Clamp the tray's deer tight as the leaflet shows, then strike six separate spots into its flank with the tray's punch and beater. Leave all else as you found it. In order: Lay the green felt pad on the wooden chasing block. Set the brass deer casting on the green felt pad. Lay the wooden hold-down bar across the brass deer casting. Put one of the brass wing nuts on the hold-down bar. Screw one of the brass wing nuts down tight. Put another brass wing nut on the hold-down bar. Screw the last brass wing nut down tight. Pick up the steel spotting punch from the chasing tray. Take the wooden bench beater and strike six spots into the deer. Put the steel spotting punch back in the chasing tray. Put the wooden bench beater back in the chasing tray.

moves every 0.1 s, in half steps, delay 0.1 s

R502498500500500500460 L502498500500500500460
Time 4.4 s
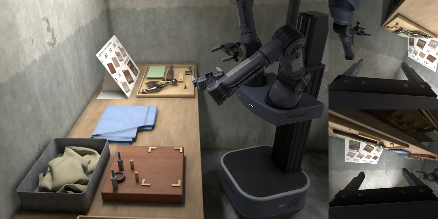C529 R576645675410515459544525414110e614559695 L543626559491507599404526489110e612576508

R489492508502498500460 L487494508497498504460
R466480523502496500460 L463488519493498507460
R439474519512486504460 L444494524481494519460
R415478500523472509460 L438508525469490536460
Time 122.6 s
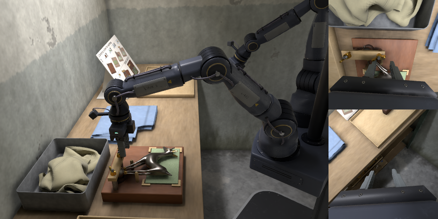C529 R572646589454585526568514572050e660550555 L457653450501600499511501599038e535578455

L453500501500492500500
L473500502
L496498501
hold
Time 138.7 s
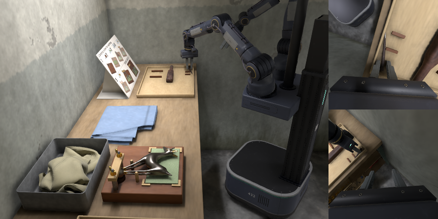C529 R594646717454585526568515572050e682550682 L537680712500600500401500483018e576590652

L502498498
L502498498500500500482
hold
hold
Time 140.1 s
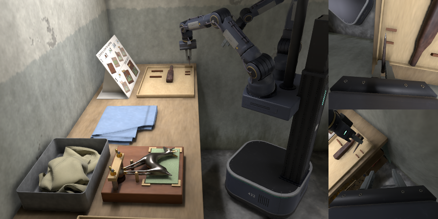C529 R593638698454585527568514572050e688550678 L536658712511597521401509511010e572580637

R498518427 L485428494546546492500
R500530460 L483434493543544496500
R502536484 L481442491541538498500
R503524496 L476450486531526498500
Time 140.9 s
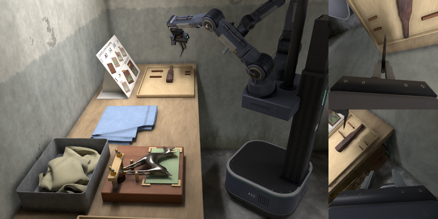C529 R593645688454585527568514572050e683549671 L528643709528582550413500549010e560579620

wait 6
L502498500
hold
hold
hold
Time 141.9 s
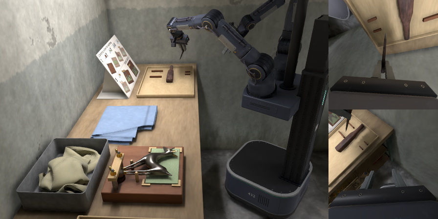C529 R593645688454585527568514572050e683549671 L528644709528582550413500549010e560580620

B500500502
B500500508
B501501518
L502498498 B501502528
B501502537
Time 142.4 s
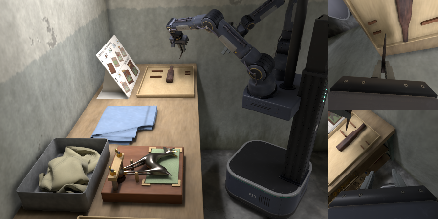C529 R590645686453585525566514574050e680549672 L525644704526582551411500546010e560579615

B501502544
B502503553
B502503560
B502504566
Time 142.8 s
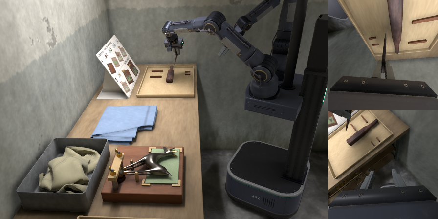C529 R581645674450585518554514583050e671549673 L513644683519582554406500533010e561579599

B502504572
B502504575
R502500500 B502504580
B503504580
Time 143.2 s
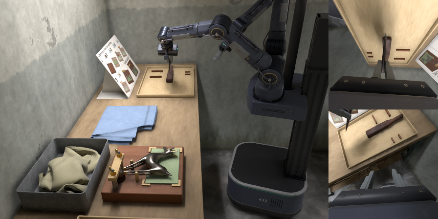C529 R569645654447585507535514593050e658549673 L502644648506582557401500512010e567579576

B503505583
B503505583
B502504579
B502504578
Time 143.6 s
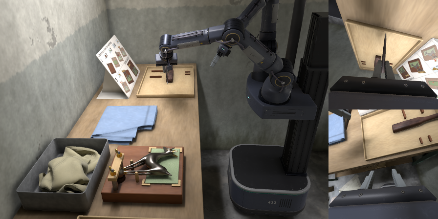C529 R562645629447585494512514598050e643549669 L498644607492582557401500487010e579579553

B502504573
B502504569
B502504563
B502503556
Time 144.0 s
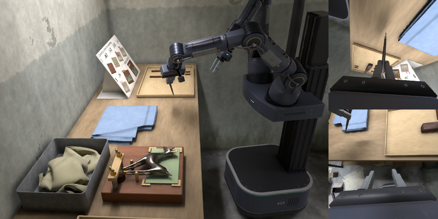C529 R561645606450585483490514599050e632549663 L503644571480582554406500466010e594579536

B502503550
B501502541
B501502533
B501501524
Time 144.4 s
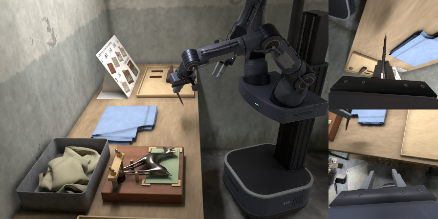C529 R563645592453585476476514596050e626549658 L511644548473582551412500453010e604579527

B500501514
hold
hold
hold
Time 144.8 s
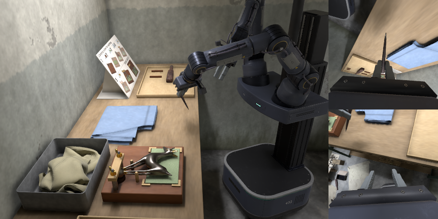C529 R564645588454585474473514595050e625549657 L514644543471582550413500450010e606579526

hold
hold
R490484525498502500500
R476470553496504497506
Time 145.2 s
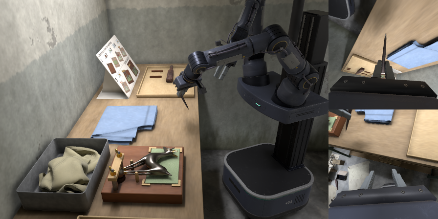C529 R563644590453585474473514595050e624549660 L513644543471582550413500450010e606579526

R460472581489514490500
R452484596480526485500
R451494604473536478500
R453498602471540474500
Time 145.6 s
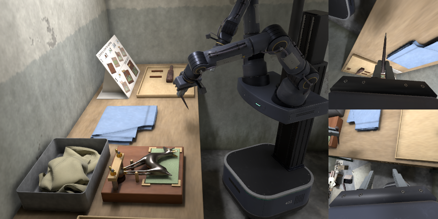C529 R554640609458586470492530595056e618554684 L513644543471582549413500450010e606579526

R451500600470544471500
R451502600470546471500e497536574
R453504598472544470500e497534560
R453506598474544468500e498528544
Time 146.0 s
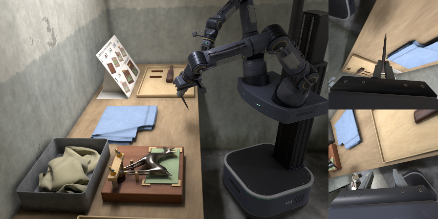C529 R543641631467587462531548582056e617562702 L513644543471582549413500450010e606579526

R453508598476544468500e493522533
R451508600477544466500e486522530
R451510598477544464500e475526531
R451512598479546465500e469534534
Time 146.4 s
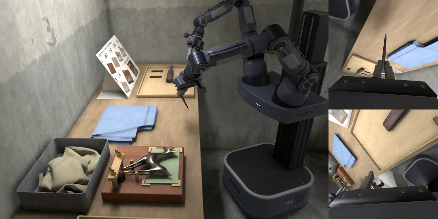C529 R532643652476586456567548557056e614568709 L513644543471582549413500450010e606579526

R453514598481544465500
R453516598481544463500
R454520594483544461500
R454522592485542462500
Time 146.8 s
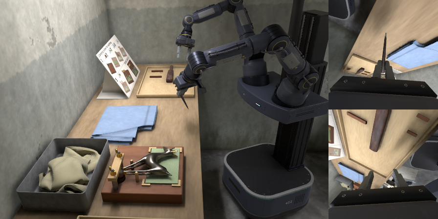C529 R521647674485585450592531524056e605578717 L513644543471582549413500450010e606579526

R452526594487542462500
R450532596487542462500
R453540590490532470500
R456548581495520479500
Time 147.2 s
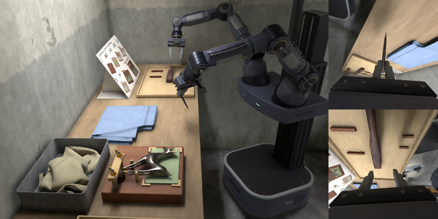C529 R510654694493583445600505494056e592592722 L513644543471582549413500450010e606579526

R468552552499510490500
R483550522500504498500e478550513
R495528505e494532513
hold
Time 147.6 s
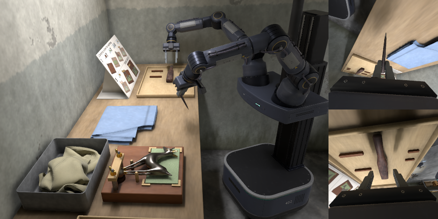C529 R506664701494583444599500489056e586603725 L513644543471582549413500450010e606579526

R502498498
hold
hold
hold
hold
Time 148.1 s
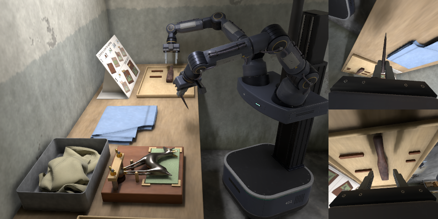C529 R506664701494583444599500489056e586603725 L513644543471582549413500450010e606579526

hold
R502496498
hold
R502496498
R502496498
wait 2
R500516486500498500500
R498536475502496500500
R498550475
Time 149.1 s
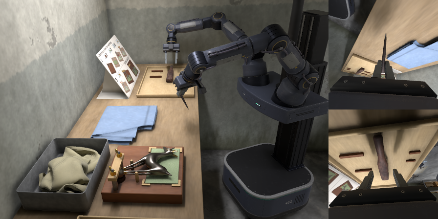C529 R505667700495583444600500490056e585604725 L513644543471582549413500450010e606579526

R499552480500498500500
R500548486
R501536492
R503518496
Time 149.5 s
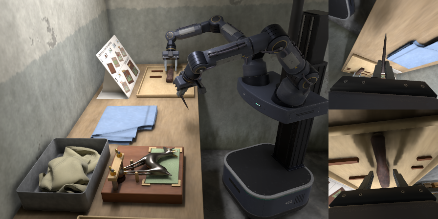C529 R504678696496583444600500492056e583609726 L513644543471582549413500450010e606579526

hold
R502498498
R502498498500500500460
R502498498500500500460
R502498498500500500460
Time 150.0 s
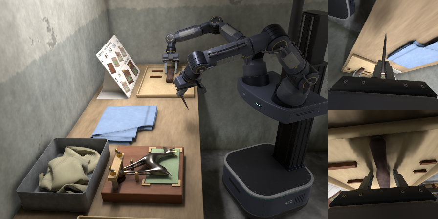C529 R505679696496583444600500492054e583610726 L513644543471582549413500450010e606579526

R502498498500500500460
R502496500500500500490
R502496500500500500490
R502498498500500500490
hold
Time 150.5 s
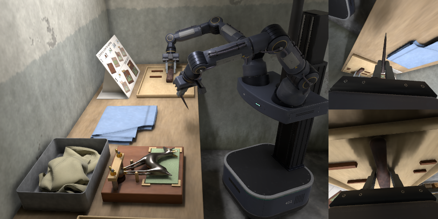C529 R504679696496583444600500492040e583610726 L513644543471582549413500450010e606579526

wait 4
Re495492493
Re490478484
Re489472480
Re487470478
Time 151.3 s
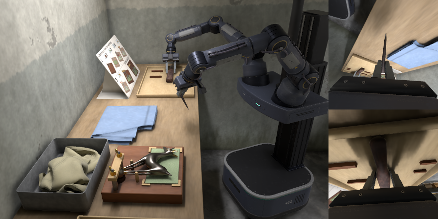C529 R504679696496583444600500492040e582606724 L513644543471582549413500450010e606579526

Re485474478
Re487478478
hold
hold
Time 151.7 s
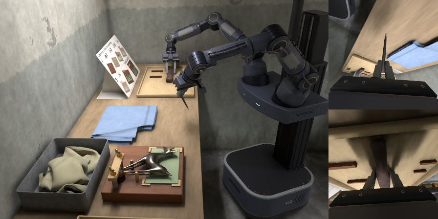C529 R504679696496583444600500492040e580601720 L513644543471582549413500450010e606580526

R503496496 L502494500
R501496480492498501500 L502480498
R500496462483498504500e503530519 L504466499500502500500
R501496454477500503500e506542525
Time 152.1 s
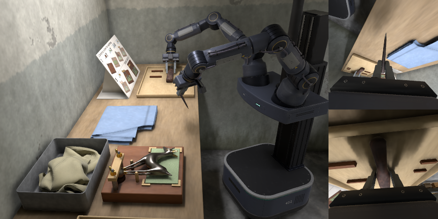C529 R504679693496581441600500493040e580604721 L513641543471582549413500450010e607579526

R500494456477500503500e505542523 L502494500
R500496472484500502500e502528512
R502492488e501514506
R503472496e507506507 L502500498
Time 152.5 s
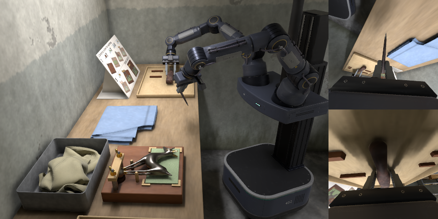C529 R504679686495573432600500492041e581609724 L513640543472582550413500451010e607579526

R502444498e511502510
R502416500e516484504
R502394498e513466494
R502386498500500500500 L504498499
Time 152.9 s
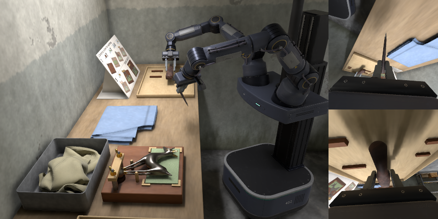C529 R504666686495573432600500492040e584605725 L513640543472582550413500451010e606579526

R502384498
R502390498
R502402498
R502422498
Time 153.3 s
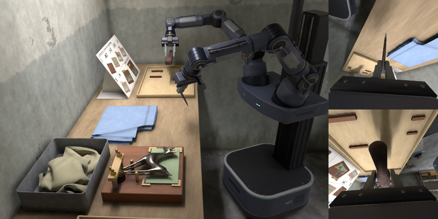C529 R504642686495573432600500492040e586596721 L513640543472582550413500451010e607579526

R502442498
R502470498
hold
hold
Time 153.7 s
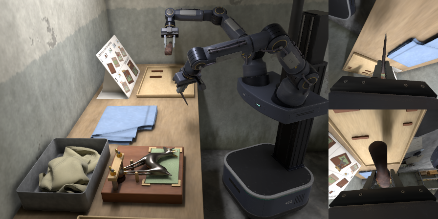C529 R504633686495573432600500492040e585594719 L513640543472582550413500451010e607579526

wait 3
R504498499 L505498497
L505498495
hold
hold
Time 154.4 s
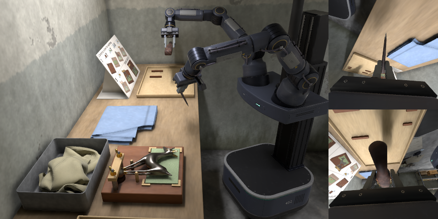C529 R504633686495573432600500492040e586594720 L513640543472582550413500451010e607579526

hold
B501501500
B503506500
L502500498 B507514501
B512522501
